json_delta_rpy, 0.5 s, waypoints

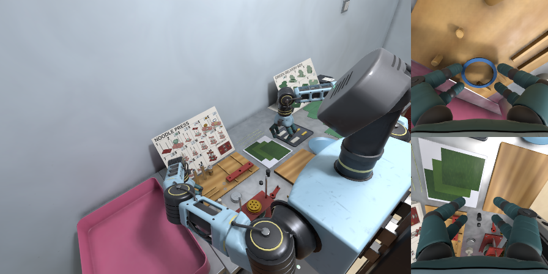R 443 -298 176, 0 0 -100, -98 -22 0, 46, tips 18 -31 131, 19 31 131, -19 31 131, -19 -31 131. L 559 222 16, -17 0 -98, -68 -72 12, 52, tips 19 34 117, 19 -34 117, -19 -34 117, -19 34 117. Base. Camera -33 374 832, 71 -36 -61, -56 -81 -17

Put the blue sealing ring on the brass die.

{"right": {"position": {"x": 0.1, "y": 0.0, "z": -0.1}, "rotation": {"roll": -0.1, "pitch": 0.0, "yaw": 0.0}, "grip": 0.42, "thumb": {"thumb_x": -0.2, "thumb_y": -0.4, "thumb_z": -0.5}, "index": {"index_x": 0.0, "index_y": 0.4, "index_z": 0.1}, "middle": {"middle_x": 0.0, "middle_y": -0.1, "middle_z": 0.1}, "ring": {"ring_x": 0.0, "ring_y": 0.3, "ring_z": 0.0}}, "left": {"position": {"x": -0.4, "y": 0.4, "z": -5.1}, "rotation": {"roll": 0.0, "pitch": -0.2, "yaw": 0.0}, "grip": 0.35, "thumb": {"thumb_x": 0.0, "thumb_y": -7.0, "thumb_z": -5.0}, "index": {"index_x": 0.0, "index_y": 6.0, "index_z": -4.9}, "middle": {"middle_x": 0.0, "middle_y": 7.0, "middle_z": -5.0}, "ring": {"ring_x": 0.0, "ring_y": -6.0, "ring_z": -5.0}}, "base": {"forward": 0.1, "left": -0.1, "turn_left": 0.0}}
